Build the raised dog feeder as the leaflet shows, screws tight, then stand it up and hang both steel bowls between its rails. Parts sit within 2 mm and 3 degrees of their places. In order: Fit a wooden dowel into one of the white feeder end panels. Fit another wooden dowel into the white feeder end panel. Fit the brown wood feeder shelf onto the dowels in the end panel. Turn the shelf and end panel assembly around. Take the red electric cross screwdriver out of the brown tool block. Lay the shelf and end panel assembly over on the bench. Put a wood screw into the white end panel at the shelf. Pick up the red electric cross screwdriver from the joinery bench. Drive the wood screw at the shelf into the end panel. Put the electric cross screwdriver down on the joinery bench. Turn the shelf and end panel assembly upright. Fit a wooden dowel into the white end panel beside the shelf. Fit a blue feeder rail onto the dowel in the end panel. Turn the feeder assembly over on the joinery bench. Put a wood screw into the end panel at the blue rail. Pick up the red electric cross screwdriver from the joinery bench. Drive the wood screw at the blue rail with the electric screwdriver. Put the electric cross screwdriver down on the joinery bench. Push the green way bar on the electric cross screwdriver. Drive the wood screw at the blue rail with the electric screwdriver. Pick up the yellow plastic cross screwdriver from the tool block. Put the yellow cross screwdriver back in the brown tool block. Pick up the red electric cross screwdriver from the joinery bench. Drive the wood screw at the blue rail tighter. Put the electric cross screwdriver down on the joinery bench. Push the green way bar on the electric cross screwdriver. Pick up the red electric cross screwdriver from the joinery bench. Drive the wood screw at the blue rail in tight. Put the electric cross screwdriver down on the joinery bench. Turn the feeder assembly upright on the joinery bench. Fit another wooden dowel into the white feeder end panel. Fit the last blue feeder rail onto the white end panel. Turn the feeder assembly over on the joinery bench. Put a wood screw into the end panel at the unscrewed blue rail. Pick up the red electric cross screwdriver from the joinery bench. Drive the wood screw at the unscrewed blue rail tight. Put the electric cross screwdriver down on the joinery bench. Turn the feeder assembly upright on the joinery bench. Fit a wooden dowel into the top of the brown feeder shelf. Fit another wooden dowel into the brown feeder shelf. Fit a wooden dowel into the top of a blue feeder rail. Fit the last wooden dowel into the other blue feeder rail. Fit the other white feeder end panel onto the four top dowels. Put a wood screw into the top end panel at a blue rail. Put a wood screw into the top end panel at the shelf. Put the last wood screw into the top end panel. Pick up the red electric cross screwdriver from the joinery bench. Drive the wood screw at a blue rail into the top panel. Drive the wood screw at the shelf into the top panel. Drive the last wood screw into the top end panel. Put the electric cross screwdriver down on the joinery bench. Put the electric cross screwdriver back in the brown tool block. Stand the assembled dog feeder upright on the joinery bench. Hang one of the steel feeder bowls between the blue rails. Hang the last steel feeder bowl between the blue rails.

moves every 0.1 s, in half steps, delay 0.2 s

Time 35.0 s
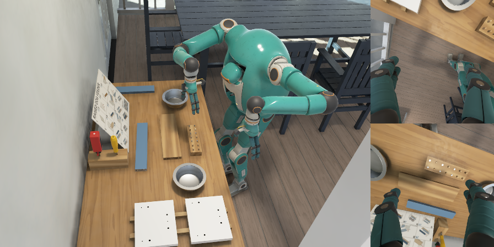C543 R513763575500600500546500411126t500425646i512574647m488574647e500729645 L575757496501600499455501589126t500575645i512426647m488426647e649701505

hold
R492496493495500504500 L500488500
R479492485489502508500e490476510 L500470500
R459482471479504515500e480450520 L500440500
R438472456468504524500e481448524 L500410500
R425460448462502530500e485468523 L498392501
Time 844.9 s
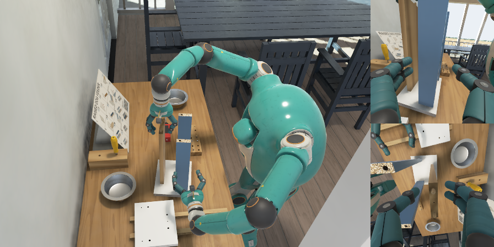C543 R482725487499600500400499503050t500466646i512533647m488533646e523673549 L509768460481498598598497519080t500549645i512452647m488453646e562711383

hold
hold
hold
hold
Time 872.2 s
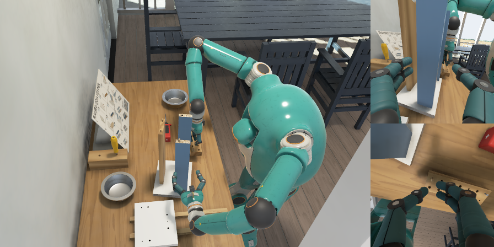C543 R521796536500600500457500590015t500484645i512516647m488515647e519691595 L509769460481498598598496519080t500549645i512452647m488453646e562711383

hold
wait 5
R500498500
hold
hold
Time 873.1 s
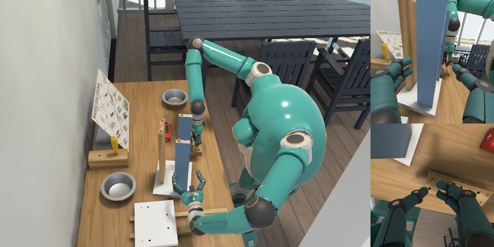C543 R521797536500600500456500590015t500484645i512516647m488515647e519691595 L509769460481498598598496519080t500549645i512452647m488453646e562711383

hold
R501508502
R501516502
R501528502
R501534502
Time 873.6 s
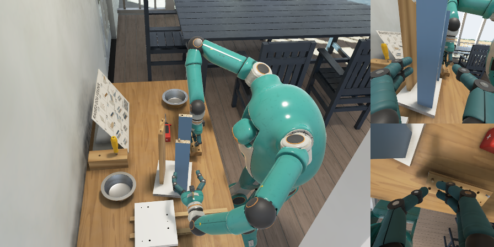C543 R521797536500600500456500590015t500484645i512516647m488515647e519691595 L509769460481498598598496519080t500549645i512452647m488453646e562711383

R501532502500498500500
R500524500
R500516500
hold
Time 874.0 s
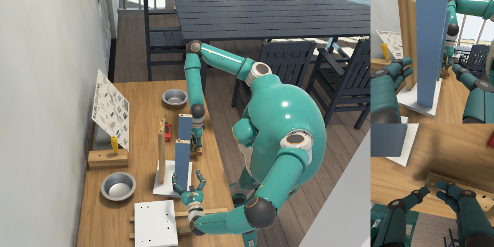C543 R521803537500600500456500590015t500484645i512516647m488515647e517696594 L509769460481498598598496519080t500549645i512452647m488453646e562711383

R500502500
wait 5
R500502500
R500506500
R500508500
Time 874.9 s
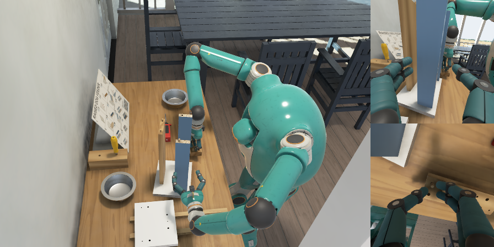C543 R521806537500600500455500589015t500484645i512516647m488515647e517698593 L509769460481498598598496519080t500549645i512452647m488453646e562711383

R500508500
R500508500
R500506500
hold
